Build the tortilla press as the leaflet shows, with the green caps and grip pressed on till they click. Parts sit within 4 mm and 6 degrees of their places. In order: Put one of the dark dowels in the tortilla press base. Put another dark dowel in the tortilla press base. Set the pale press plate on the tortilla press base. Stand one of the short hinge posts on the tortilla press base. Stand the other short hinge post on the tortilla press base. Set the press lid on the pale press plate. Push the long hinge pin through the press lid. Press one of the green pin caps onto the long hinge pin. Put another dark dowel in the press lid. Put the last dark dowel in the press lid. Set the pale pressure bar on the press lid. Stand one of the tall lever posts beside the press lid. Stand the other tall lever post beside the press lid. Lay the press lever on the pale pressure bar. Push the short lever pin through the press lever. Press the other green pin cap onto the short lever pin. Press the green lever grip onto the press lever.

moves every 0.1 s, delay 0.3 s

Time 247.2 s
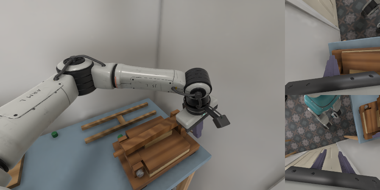C534 R590552254500600500490500599050e622509190 L554602332529594518419534452000e459537328

L497500505
L497500505
L497500505
L497500505
L497500505
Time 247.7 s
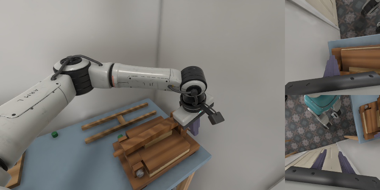C534 R590552254500600500490500599050e622509190 L552602335529594518419534452000e457537328

L498500503
hold
hold
L501500498
L501498496
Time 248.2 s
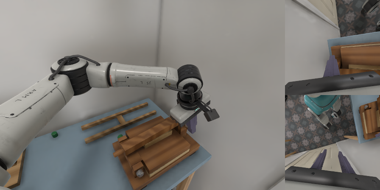C534 R590552254500600500490500599050e622509190 L551602337529594518419534452000e456537328

L499489494
L495479493501500500540
L487475494505499502540
L478475496510498505540
L461480499512495509533
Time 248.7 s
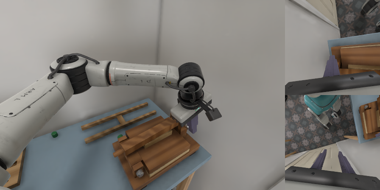C534 R590552254500600500490500599050e622509190 L550599335529594518419534452000e456536328

L444486502512492512500
L434492505511490512500
L431497505510490511500e470487497
L431501506508490511500e470490496
L431504506507489511500
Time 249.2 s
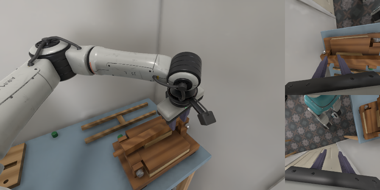C534 R590552254500600500490500599050e622509190 L530588335514591538419532452041e449526328

L431506505506489511500
L431507505506490511500
L431509505506490511500e467497491
L432511505505489510500e467495488
L432512505504489510500
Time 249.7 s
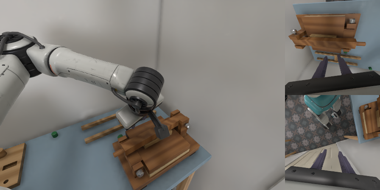C534 R590552254500600500490500599050e622509190 L493589338489585552423526441041e431523326

L433514504504489510500
L433516504504490511500
L434517504503490511500
L436520505503490510500
L437522506503490510500
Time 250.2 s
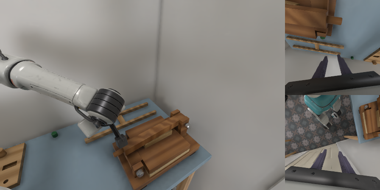C534 R590552253500600500490500599050e622509190 L456595341464576555432519429041e411525320

L438525507501491510500
L440528508500492510500
L443533510499492510500
Re500499500 L449535512498493509500e491515490
L460532513498494507500e497513496
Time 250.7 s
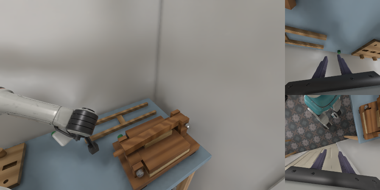C534 R590552254500600500490500599050e622509190 L422607344442565550442511419041e392536308

L471527511498496505500e501508501
L484517508e502506501
L492508504499499501500e501502501
L497503501
hold
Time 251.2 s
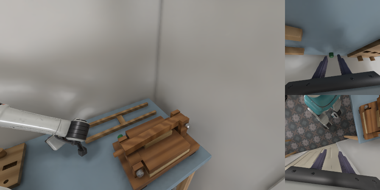C534 R590552254500600500490500599050e622509190 L400624350429557541451501413041e388543304

hold
hold
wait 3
L499500505
L498500509
L498500507500501500500
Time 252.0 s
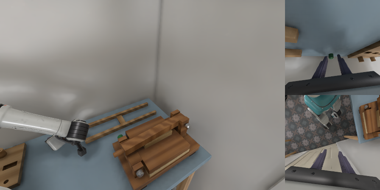C534 R590553254500600500490500599050e622509190 L399625351428557540451500413041e388544304

hold
hold
hold
hold
hold
